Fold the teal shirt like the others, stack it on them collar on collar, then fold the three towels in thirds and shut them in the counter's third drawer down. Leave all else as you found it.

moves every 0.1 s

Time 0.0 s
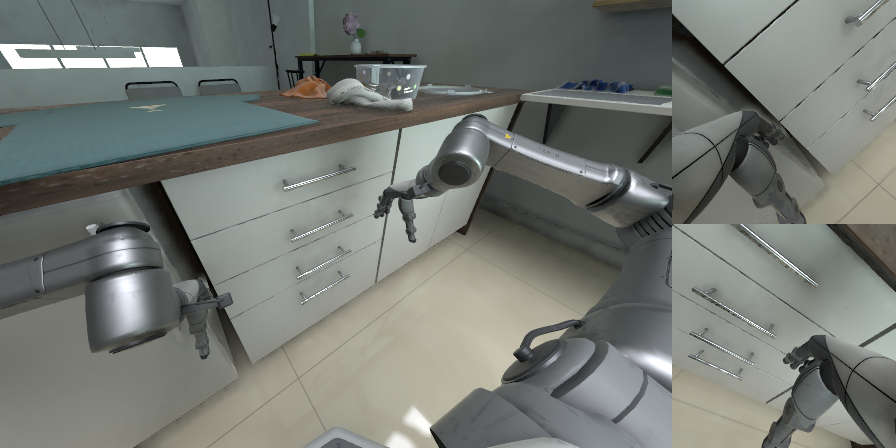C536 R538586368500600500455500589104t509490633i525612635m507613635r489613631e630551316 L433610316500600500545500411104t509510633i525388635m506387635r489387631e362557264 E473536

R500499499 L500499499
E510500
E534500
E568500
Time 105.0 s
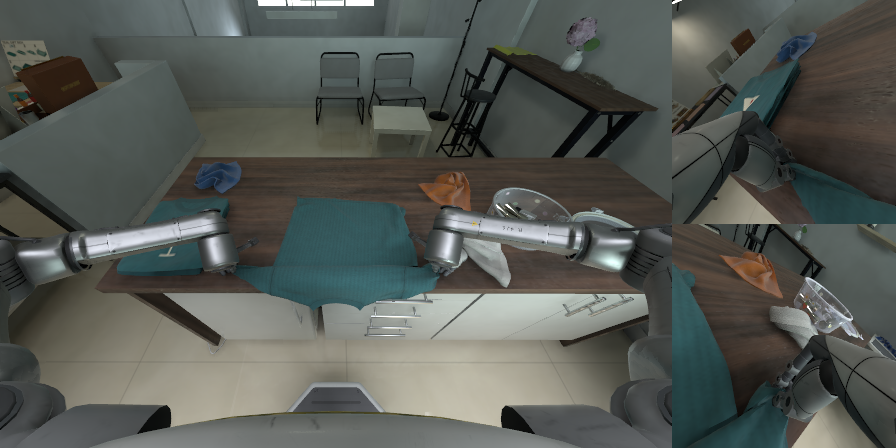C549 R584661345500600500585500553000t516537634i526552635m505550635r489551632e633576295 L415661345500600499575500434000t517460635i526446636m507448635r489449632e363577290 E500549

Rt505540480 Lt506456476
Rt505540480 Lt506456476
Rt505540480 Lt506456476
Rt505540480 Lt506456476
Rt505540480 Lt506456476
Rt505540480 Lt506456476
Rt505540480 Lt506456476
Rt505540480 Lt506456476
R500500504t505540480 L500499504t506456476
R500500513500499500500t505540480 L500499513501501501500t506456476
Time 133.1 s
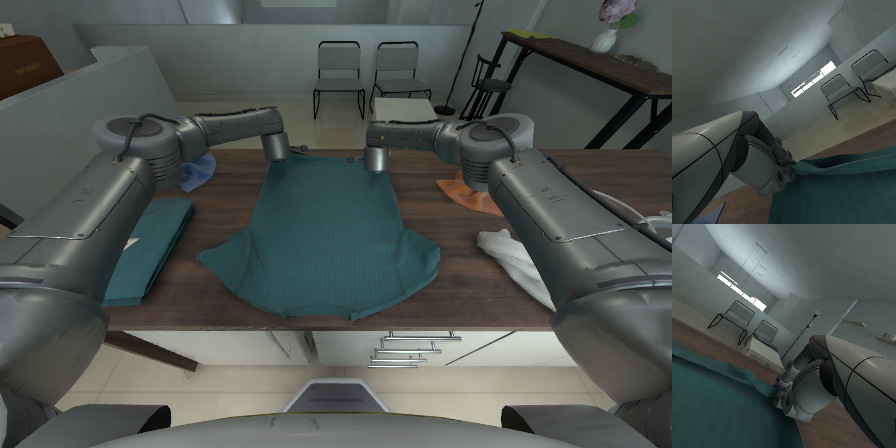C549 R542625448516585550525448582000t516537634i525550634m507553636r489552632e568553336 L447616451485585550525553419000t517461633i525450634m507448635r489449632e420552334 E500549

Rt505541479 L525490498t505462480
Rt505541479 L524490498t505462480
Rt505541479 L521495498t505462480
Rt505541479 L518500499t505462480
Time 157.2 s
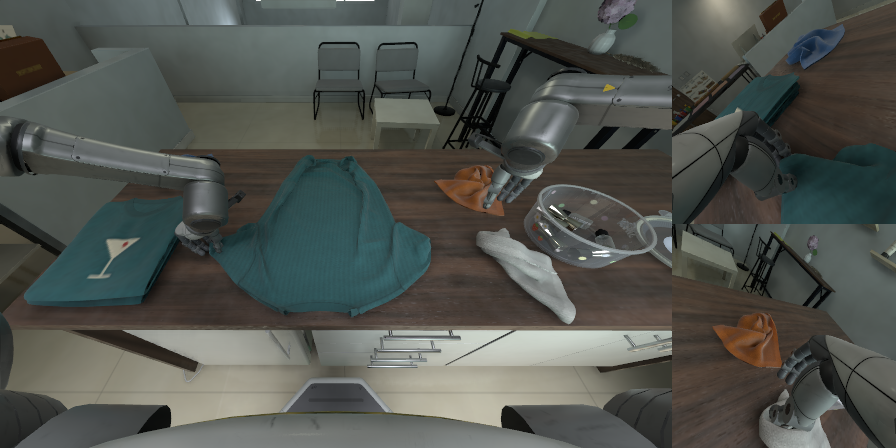C549 R600597357500600500579500561040t514523634i525578635m506579635r489579631e639518284 L414628343501600500593499463015t515469635i525439636m506436635r489438631e373528307 E500549

Lt501493500i500505500m500504501r500505500
Lt501492499i500506500m500505500r500505500
Lt501492499i499506499m500506499r500505500
Lt501497499i499506499m500506499r500505500
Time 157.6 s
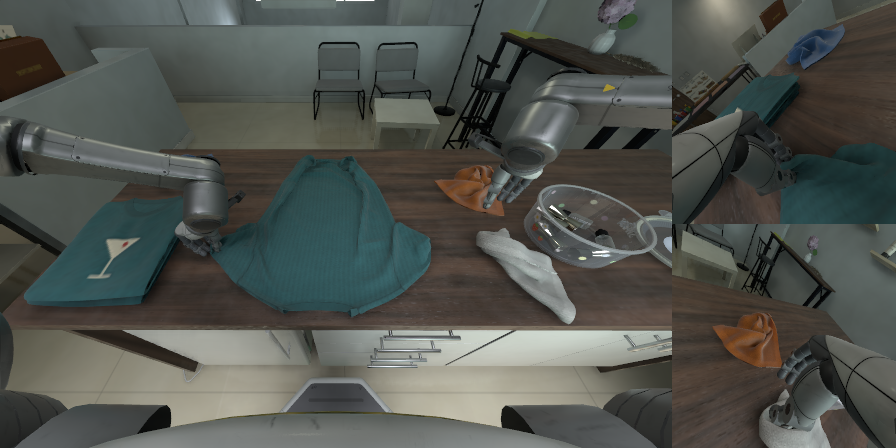C549 R599597357500600500579500561040t514523634i525578635m506579635r489579631e639518284 L414628343500600500593500463004t516464635i525445636m506442635r489444631e373528307 E500549

Lm500505500r500505500
Li500504499m500505500
Lm500506500
L499502499t501489497i499505498m500503498
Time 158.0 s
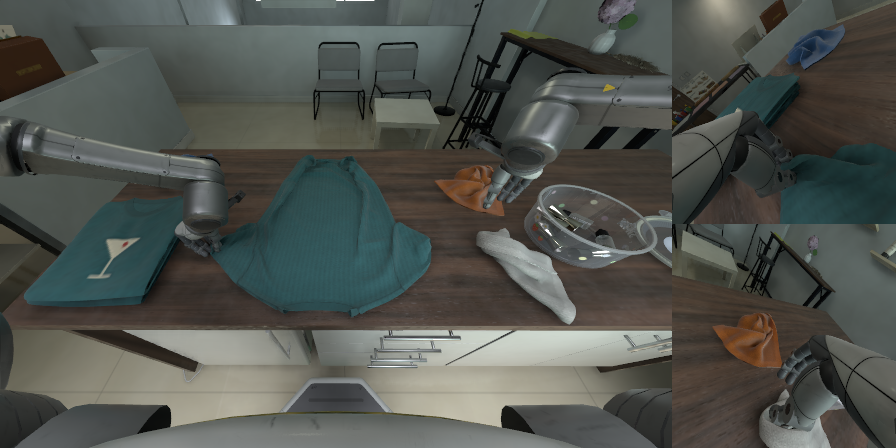C549 R600597357500600500579500561040t514523634i525578635m506579635r489579631e639518284 L414628343500600500593500463002t516465635i526447635m506446636r489448631e373528307 E500549

Lt503473490i496514494m500507495
Lt505459481i493521489m499510493
Lt506457478i492522488m499512493
Lt506459479i491521489
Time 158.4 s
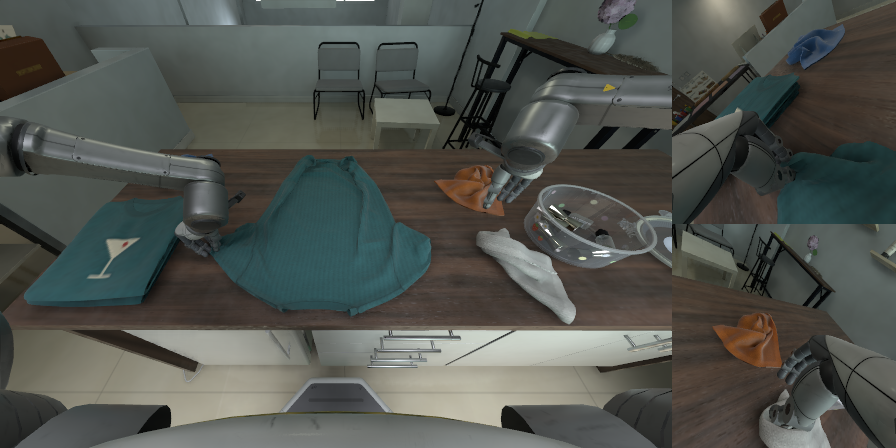C549 R599597357500600500579500561040t514523634i525578635m506579635r489579631e639518284 L414628343500600500593500463000t517460634i527447635m506447635r489449631e373528307 E500549

Lt505459479i491523488
Lt505459479i492524487
Lt506459478m498513493
L499499499t506459478
L499495498t506459478
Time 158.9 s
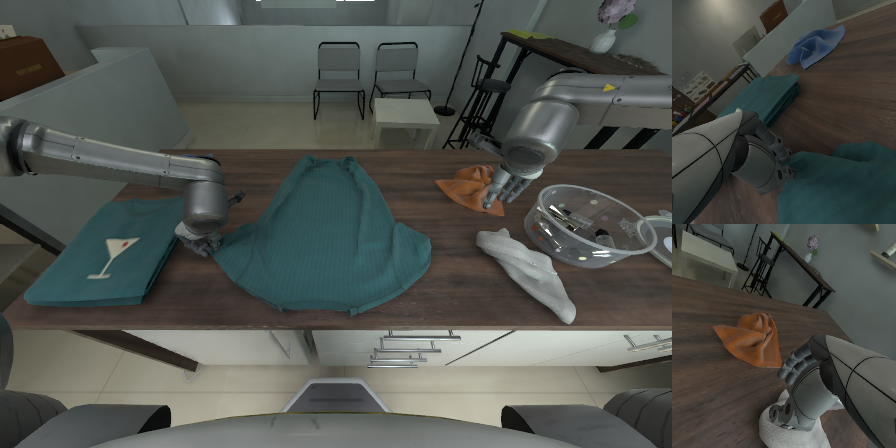C549 R600597357500600500579500561040t514523634i525578635m506579635r489579631e639518284 L414628343500600500593500463000t517459634i526446636m506446635r489449631e373528306 E500549

L499491497t506459478
L500488496t505459478
L501484493t505459478
L503479488t505459478
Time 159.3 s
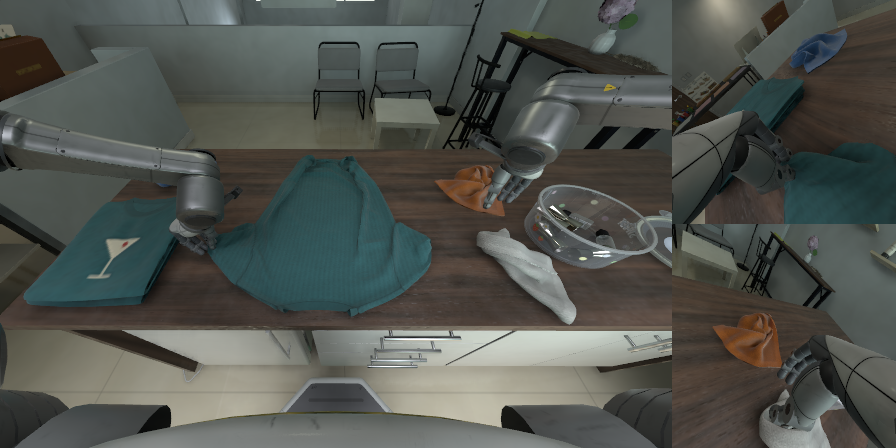C549 R600597357500600500579500561040t514523634i525578635m506579635r489579631e639518284 L414622341500600500593500463000t517459634i526446636m506446635r489449631e372526304 E500549

L504475484t505459478e498484492
L504473483t505460478
L509473486t505460478
L517476490t505459478
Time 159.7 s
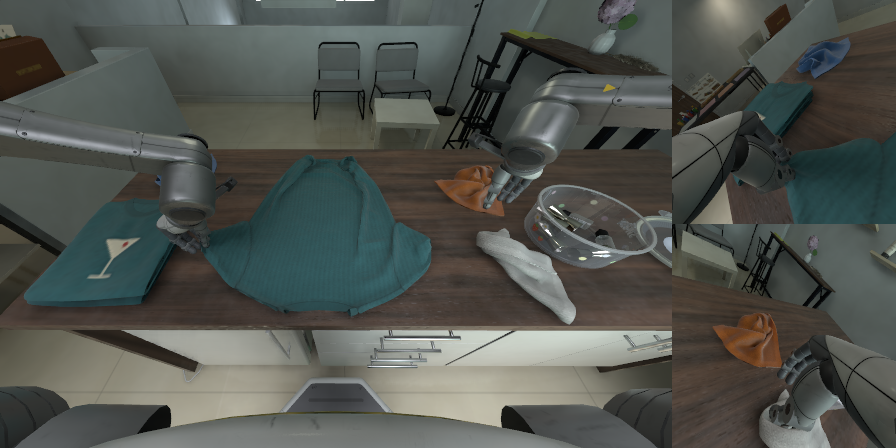C549 R600597357500600500579500561040t514523634i525578635m506579635r489579631e639518284 L417611335500600500593500463000t517459634i526446636m506446635r489449631e371519301 E500549

L523477494t505459478
L525478495t505459478
L526478495t505459478
L525478494t505460478
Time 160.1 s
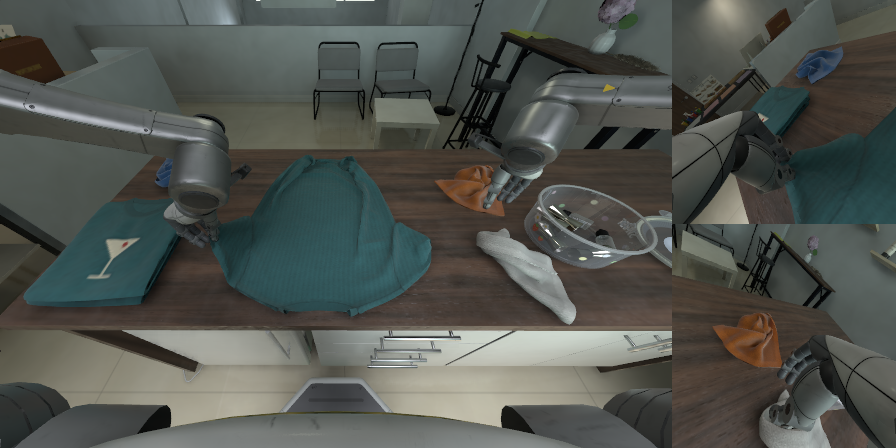C549 R600597357500600499579500561040t514523634i525578635m506579635r489579631e639518284 L428602333500600500593500463000t517459634i526446636m506446635r489449631e377515305 E500549

L525477494t505460478
L524478494t505459478e520487511
L526481496t505459478e523488513
L529485497t505459478e526490516
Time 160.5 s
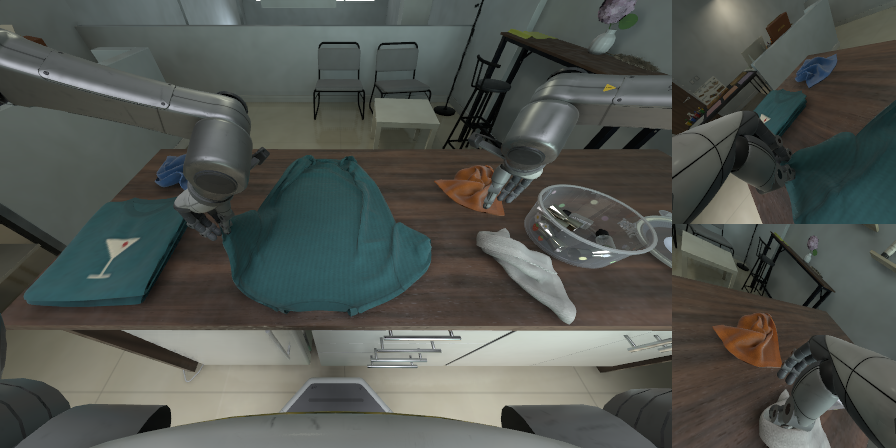C549 R600597357500600500579500561040t514523634i525578635m506579635r489579631e639518284 L439593331500600500593500463000t517459634i526446636m506446635r489449631e385510310 E500549

L530489497t505460478e530489517
L531490497t505460478e534484515
R499499499 L531490497t505460478e534485513
L531490497t505459478
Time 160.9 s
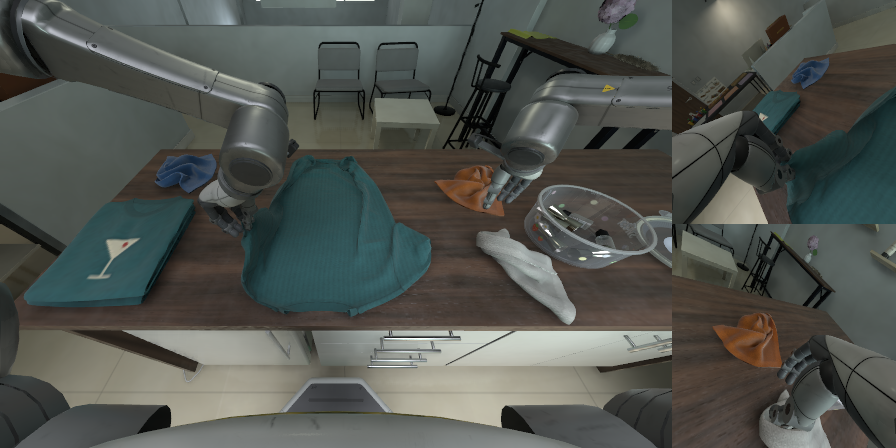C549 R599597357500600500579500561040t514523634i525578635m506579635r489579631e639518284 L452589330500600500593500463000t517459634i526446636m506446635r489449631e399504316 E500549

L530495497t505459478
L529505498t505460478
L528513499t505460478
L528515499t505460478
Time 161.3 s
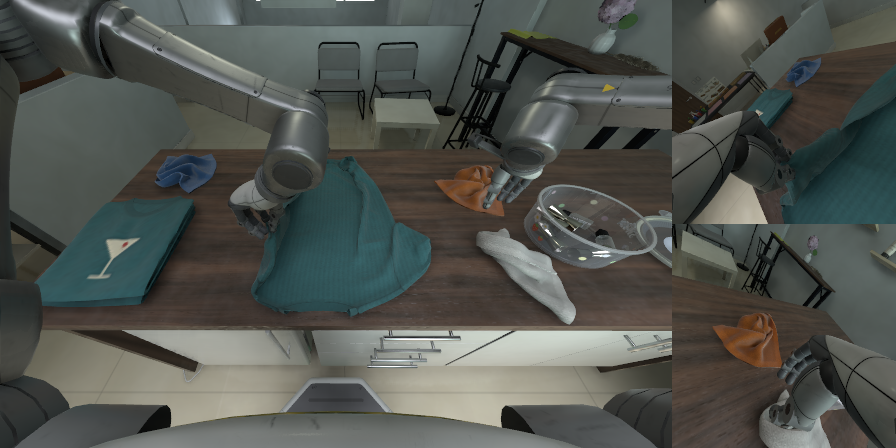C549 R599597357500600500579500561040t514523634i525578635m506579635r489579631e639518284 L465592330499600500593500463000t517459634i526446636m506446635r489449631e413505323 E500549

L528514499t505459478
L528514499t505459478
L528514498t505460478e532510511
L528514499t505460478
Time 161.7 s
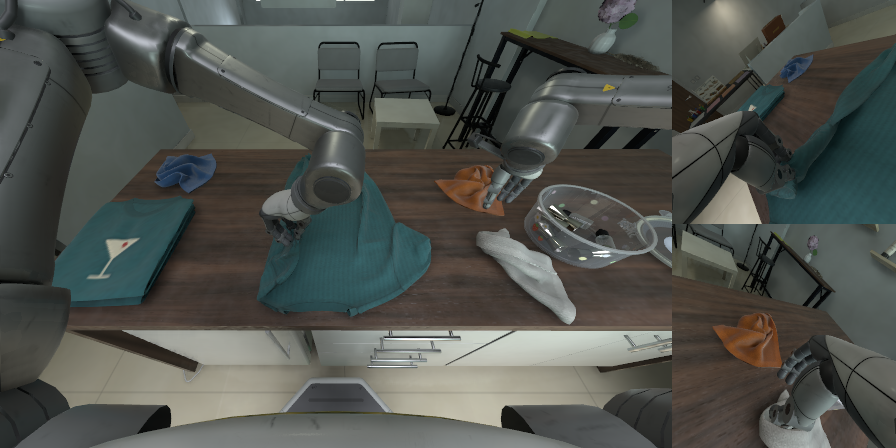C549 R599597357500600500579500561040t514523634i525578635m506579635r489579631e639518284 L476598330499600500593500464000t517459634i526446636m506446635r489449631e427509329 E500549

L527515499t505460478
L525518499t505460478
L522520499t505460478
L522521499t505459478
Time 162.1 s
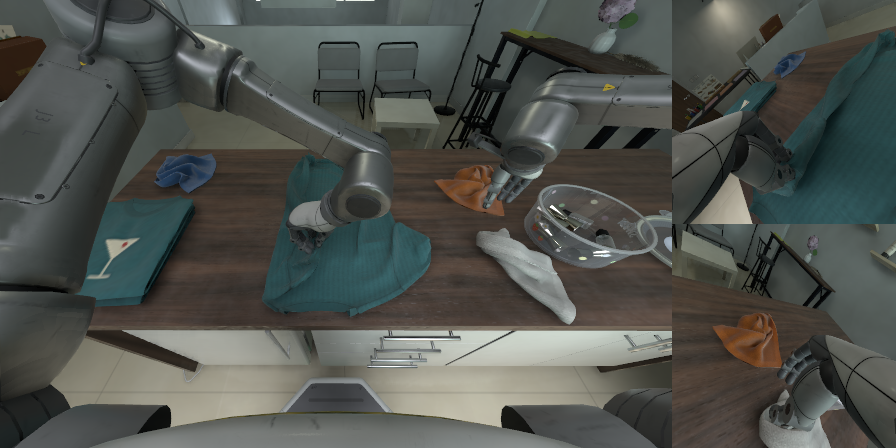C549 R599597357500600500579500561040t514523634i525578635m506579635r489579631e638518284 L488606330499600500593500463000t517459634i526446636m506446635r489449631e439515332 E500549

L522520499t505459478
L522520498t505460478
L522521498t505460478
L522521499t505460478
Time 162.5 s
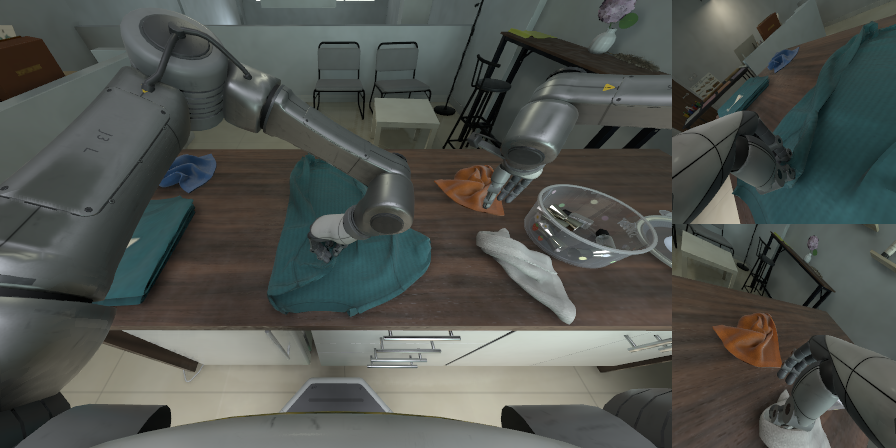C549 R599597357500600500579500561040t514523634i525578635m506579635r489579631e638518284 L497614329499600500593500463000t517459634i526446636m506446635r489449631e450523334 E500549

L520519499t505460478
L515517499t505460478
L510515499t505460478
L509514499t505460478
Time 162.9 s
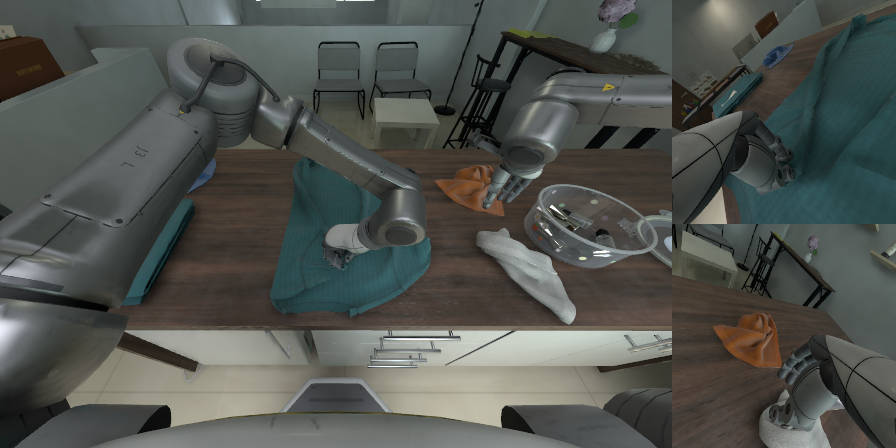C549 R599597357500600500579500561040t514523634i525578635m506579635r489579631e638518284 L505623329500600500593500463000t517459634i526446636m506446635r489449631e458530334 E500549

L507510499t505460478
L503505498t505460478
Lt505460478
L499499499t505460478
Lt505460478
